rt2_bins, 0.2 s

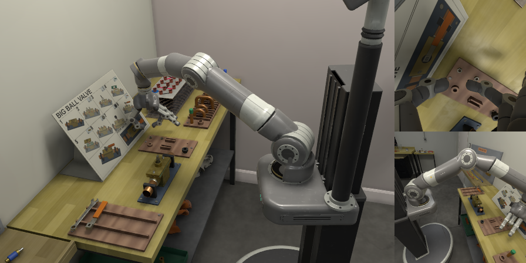R 611 -437 60, -1 1 -100, -96 -26 1, 30, tips 0 -33 158, 30 125 157, 0 21 160, -30 125 157. Base. Camera 306 1044 932, 5 -85 -52, -100 -3 -4

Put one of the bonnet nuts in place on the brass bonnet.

0 129 127 124 128 128 128 215 128 130 128 128 128 128 128 128 128 128 128 128 128 128 128
